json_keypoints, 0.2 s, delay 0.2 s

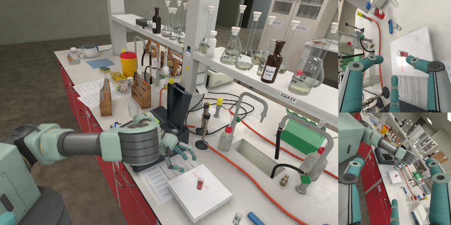R 316 -105 1424, -1 95 -30, 98 7 18, 142, tips 0 -82 147, 71 41 147, -71 41 147. L 514 427 1094, 76 -5 -65, -38 -84 -38, 59, tips 0 37 146, 32 -19 146, -33 -19 147. Camera 526 -158 1723, -13 82 -56, 98 19 5
{"right": {"points": [317.8, -219.9, 1460.0, 237.0, -110.9, 1409.4, 396.0, -99.9, 1438.8], "thumb": [0.0, -81.8, 146.7], "index": [70.7, 40.8, 146.7], "middle": [-70.7, 40.8, 146.7]}, "left": {"points": [423.3, 433.4, 1171.6, 499.1, 393.8, 1078.7, 529.4, 460.4, 1108.7], "thumb": [0.0, 37.4, 146.3], "index": [32.2, -18.6, 146.1], "middle": [-32.9, -19.0, 146.8]}}

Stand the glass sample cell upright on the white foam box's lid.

{"right": {"points": [318.0, -219.8, 1460.1, 237.2, -110.8, 1409.4, 396.2, -99.8, 1438.8]}, "left": {"points": [418.3, 433.5, 1180.6, 493.9, 393.7, 1087.6, 524.4, 460.1, 1117.4], "thumb": [0.0, 37.5, 146.3], "index": [32.1, -18.3, 146.3], "middle": [-33.3, -19.0, 146.8]}}
